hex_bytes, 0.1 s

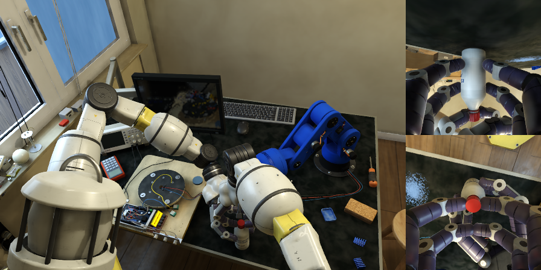R 43 1075 692, 0 100 0, -99 0 12, 20, tips 29 -22 210, 29 23 210, -29 9 210, -29 -10 209. L 35 1137 673, 36 48 -80, 91 -1 41, 34, tips 29 30 233, 29 -30 233, -29 -35 234, -29 36 233. Camera 1202, -7 67 74, 100 10 0

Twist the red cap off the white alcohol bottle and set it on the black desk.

7FD80B8067FF7FE7A4F94800800800800800800800800800800800800800800800800800800E6B800800800800800800800800800800800800
